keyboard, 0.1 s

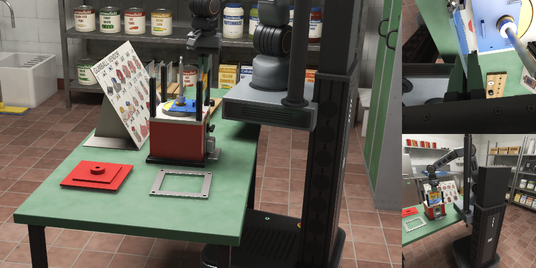R 16 430 1623, 0 100 0, -98 0 18, 2. Base. Camera 718, 1 37 93, 100 -2 0

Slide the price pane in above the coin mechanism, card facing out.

> f8 x2
